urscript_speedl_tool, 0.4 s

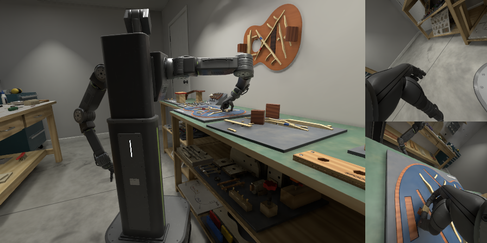R 290 221 1225, 0 100 0, -92 0 40, 5, tips 14 26 90, 15 50 91, 5 38 54, -8 35 48, -18 34 44. L -490 599 1117, -4 100 6, 6 7 -100, 81, tips 13 10 103, 18 -89 104, 3 -90 105, -11 -90 102, -24 -88 86. Base. Camera 1035, -1 22 98, 100 5 0

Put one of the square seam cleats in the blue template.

speedl(in_tool([-0.001, -0.001, 0.011, 0.00, 0.00, 0.00]), a=5) # right
rq_move(255) # right
set_thumb([0.000, 0.000, 0.000]) # right
set_index([0.000, 0.000, 0.000]) # right
set_middle([0.000, 0.000, 0.000]) # right
set_ring([0.000, 0.000, 0.000]) # right
set_little([0.000, 0.000, 0.000]) # right
speedl(in_tool([0.000, 0.000, 0.000, 0.00, 0.00, 0.00]), a=5) # left
rq_move(0) # left
set_thumb([0.000, 0.000, 0.000]) # left
set_index([0.000, 0.000, 0.000]) # left
set_middle([0.000, 0.000, 0.000]) # left
set_ring([0.000, 0.000, 0.000]) # left
set_little([0.000, 0.000, 0.000]) # left
set_base([0.000, 0.000, 0.000])
